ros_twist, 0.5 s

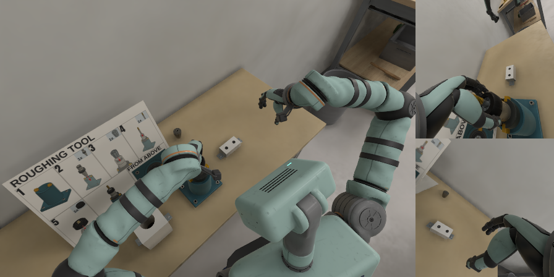R 481 -151 247, 0 0 -100, 100 3 0, 60, tips 13 3 105, 20 76 106, 6 76 105. L 456 107 189, 1 -1 -100, -88 48 -1, 49, tips 13 -8 105, 20 -70 106, 5 -69 106. Camera 133 205 816, 51 -21 -83, -43 -90 -3

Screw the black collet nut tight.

right_twist: {linear: {x: 0.000, y: -0.001, z: 0.000}, angular: {x: 0.00, y: 0.00, z: 0.00}}
right_gripper: {position: 0.060}
right_thumb: {thumb_x: 0.000, thumb_y: 0.000, thumb_z: 0.000}
right_index: {index_x: 0.000, index_y: 0.000, index_z: 0.000}
right_middle: {middle_x: 0.000, middle_y: 0.000, middle_z: 0.000}
left_twist: {linear: {x: 0.000, y: -0.001, z: 0.002}, angular: {x: 0.00, y: 0.01, z: 0.95}}
left_gripper: {position: 0.045}
left_thumb: {thumb_x: 0.000, thumb_y: 0.005, thumb_z: 0.000}
left_index: {index_x: 0.000, index_y: 0.013, index_z: -0.002}
left_middle: {middle_x: 0.000, middle_y: 0.002, middle_z: 0.000}
